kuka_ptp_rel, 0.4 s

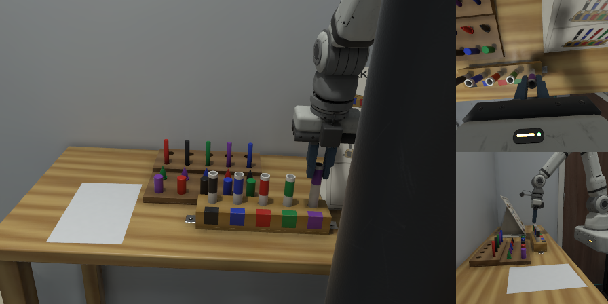R joints -2 12 126 -1 35 6, 480 10 116, 11 -1 -99, -6 -100 0, 17. Torso joints 417. Base. Camera -177 219 463, 90 -6 -43, -4 -100 4

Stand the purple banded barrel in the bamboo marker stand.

PTP_REL {A1 -0.01, A2 2.23, A3 1.11, A4 -0.09, A5 -3.35, A6 0.11}
GRIP(0.0)
